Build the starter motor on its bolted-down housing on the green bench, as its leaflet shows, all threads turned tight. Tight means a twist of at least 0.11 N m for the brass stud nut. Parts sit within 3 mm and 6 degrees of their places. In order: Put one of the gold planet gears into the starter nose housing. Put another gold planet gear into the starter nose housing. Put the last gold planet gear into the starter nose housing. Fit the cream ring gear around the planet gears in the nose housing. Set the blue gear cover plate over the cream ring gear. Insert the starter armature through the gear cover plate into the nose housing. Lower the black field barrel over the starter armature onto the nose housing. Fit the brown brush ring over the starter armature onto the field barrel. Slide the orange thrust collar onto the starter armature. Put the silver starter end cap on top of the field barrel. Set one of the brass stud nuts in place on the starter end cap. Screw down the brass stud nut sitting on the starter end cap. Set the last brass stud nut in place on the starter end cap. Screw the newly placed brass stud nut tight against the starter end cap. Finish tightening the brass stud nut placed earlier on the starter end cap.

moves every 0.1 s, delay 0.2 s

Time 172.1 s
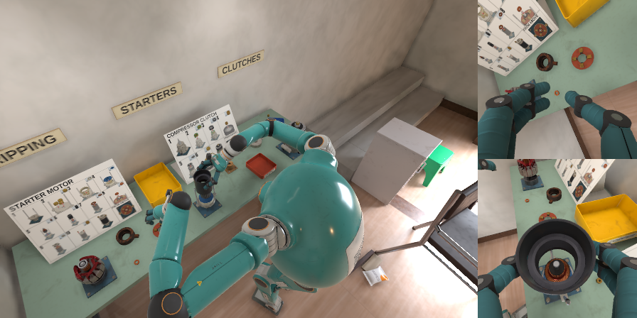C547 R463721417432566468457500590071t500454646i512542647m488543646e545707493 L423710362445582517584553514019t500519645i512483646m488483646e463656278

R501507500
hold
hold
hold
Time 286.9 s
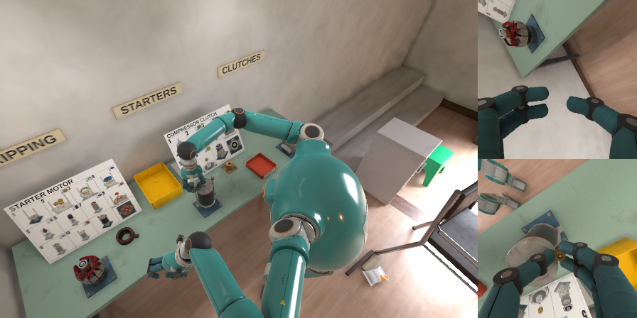C547 R454722409500600499402500479001t500491645i512509647m488509646e501669467 L438710312440579490580561500020t500519630i512482631m488482631e518648259

hold
Rt500512495i500490496m500493497
R500499500500504500500
R500499500500523500500
R500499499500542500500e500494499
R500499499500550500500
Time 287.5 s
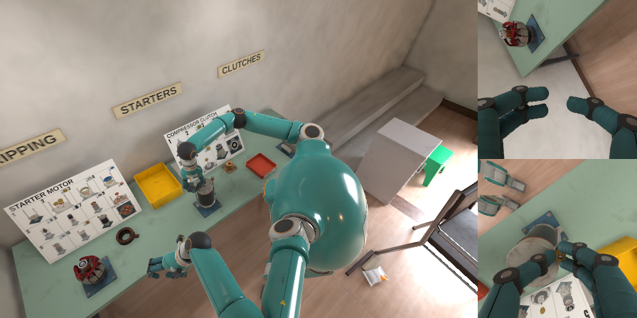C547 R454722409500600499400500493001t500490645i512509647m488509646e501669467 L438710312440579490579561500020t500519630i512482631m488482631e518648259

R499499499500552500500t500513494i500489495m500492497
R499499499500553500500
R499499500500553500500t500515493i500488495m500491496
R499499500500553500500t500516492i500487494m500489495
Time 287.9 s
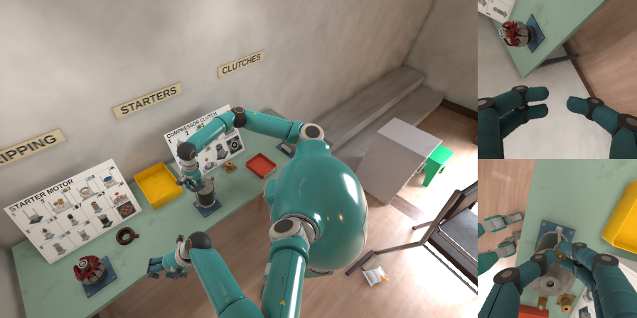C547 R453722408500600499424501565001t500490645i512509647m488509646e501667466 L438710312440579490579561500020t500519630i512482631m488482631e518648259

R499499500500553500500t500517491i500486493
R499499500500553500500
R499499501500553500500i500486494
R499499501500553500500
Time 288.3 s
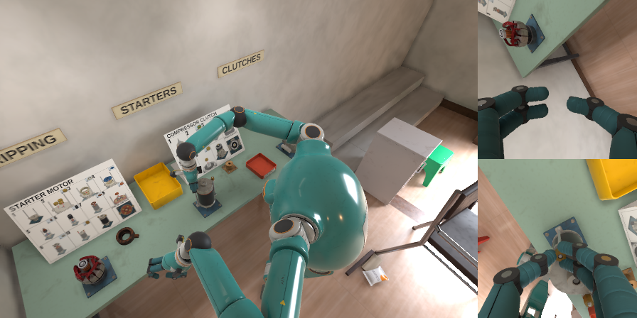C547 R453722408500600499494501600001t500491645i512508646m488509646e501666466 L438710312440579490579561500020t500519630i512482631m488482631e518648259

R499499501500553499500e501492498
R500499502500553499500
R500499502501553500500
R500499502501553500500
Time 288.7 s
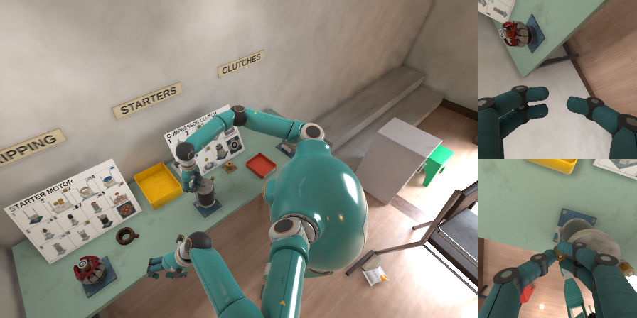C547 R452723408500600499568501574001t500491645i512508647m488509646e501663465 L438710312440579490579561500020t500519630i512482631m488482631e518648259

R501499502500553500500
R501499502500553500500
R501499501500553500500
R501498501500553500500
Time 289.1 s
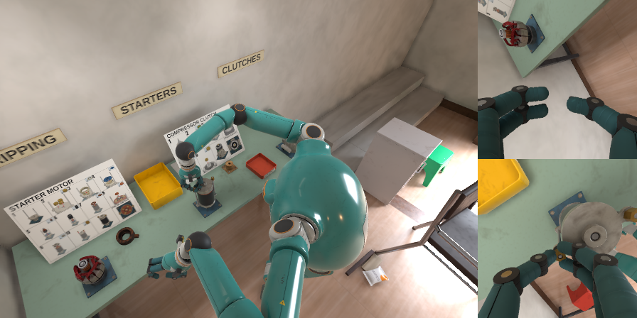C547 R452723409500600499600500493001t500491645i512508647m488509646e502661465 L438710312440579490580561500020t500519630i512482631m488482631e518648259

R502498501500553500500
R502498501500552500500
R502498500500552500500
R502498500500553500500
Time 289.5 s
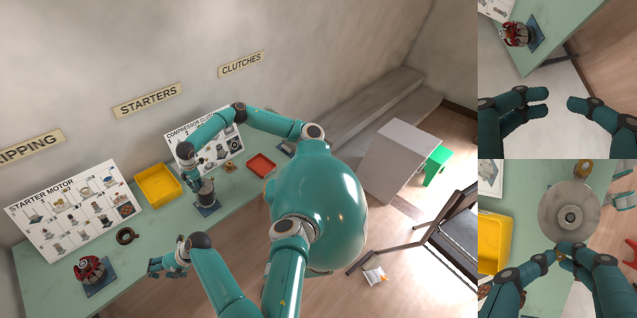C547 R452723410500600499572500430001t500491645i512508647m488509646e502659465 L438710312440579490580561500020t500519630i512482631m488482631e518648259

R502498500499553500500e502490500
R502498499499553500500
R502498499500549500500
R501498499500531500500
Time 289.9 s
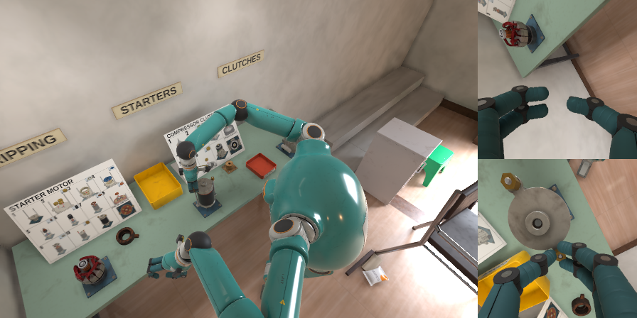C547 R453723410500600499499499400001t500491645i512508647m488509646e503656465 L438710312440579490580561500020t500519630i512482631m488482631e518648259

hold
hold
hold
Rt500509496i500493497m500495498
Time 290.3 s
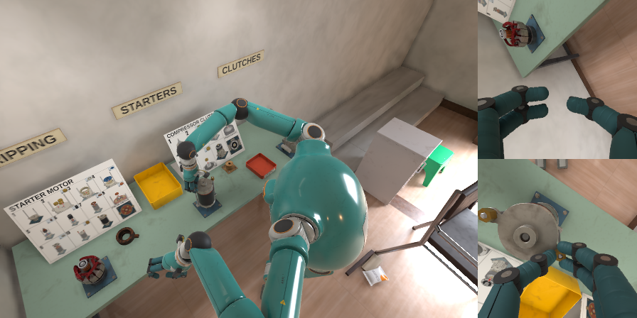C547 R453723410500600499472499404001t500491645i512508647m488509646e503655465 L438710312440579490579561500020t500519630i512482631m488482631e518648259

R500498499500500500500t500501500i500499500m500500501
Rt500499500i500501500m500502500
Rt500498500i500503500m500503500
Rt500497499i500504499m500504499
Rt500496499i500507499m500506499
Rt500495499m500505500
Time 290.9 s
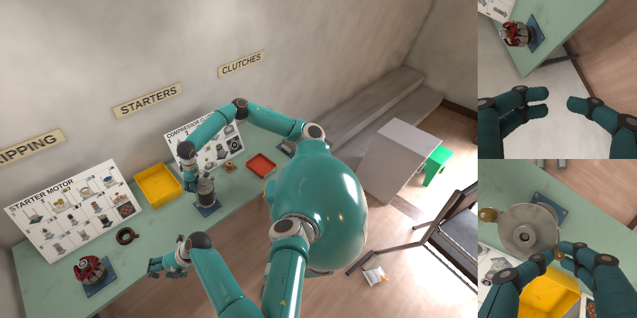C547 R453722410500600499472499404007t500487646i512511647m488512647e503655465 L438710312440579490579561500020t500519630i512482631m488482631e518648259

Rt500497500i500504500m500502501
Ri500501500
hold
R500499500500496500500
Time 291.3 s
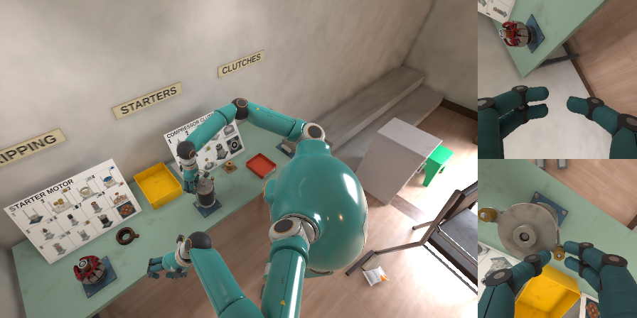C547 R453722410500600499472499404017t500483645i512516646m488516647e503655465 L438710312440579490580561500020t500519630i512482631m488482631e518648259

R500498500500488500500
R499498501500475500500
R499499501500459500500
R499500500500449500500
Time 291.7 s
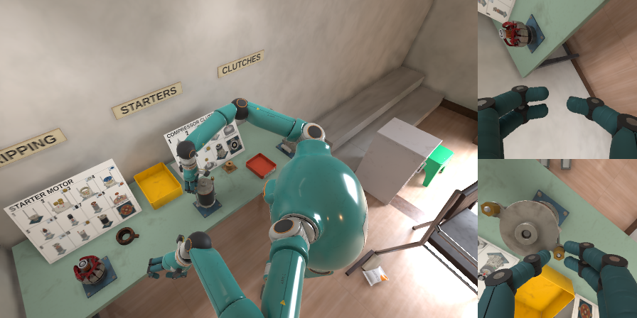C547 R453722410500600499492499400016t500483645i512516646m488516647e503655465 L438710312440579490580561500020t500519630i512482631m488482631e518648259

R499499499500447500500
R499500499500446500500
R499500499500445500500
R499500499500445500500
